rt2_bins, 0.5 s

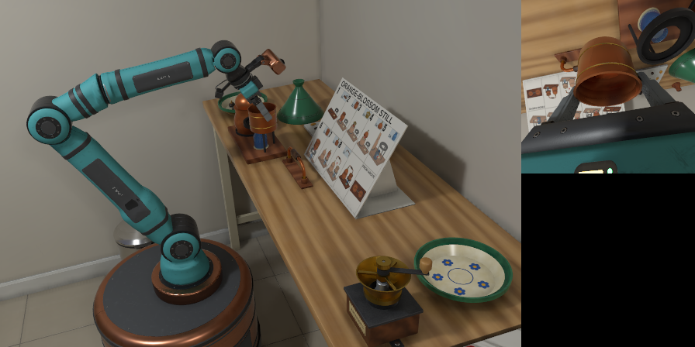R 403 38 212, 45 6 -89, -16 99 -1, 93. Camera 236 -1487 872, 8 86 -50, 99 -14 -9

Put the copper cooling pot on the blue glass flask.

0 125 200 122 129 128 166 68
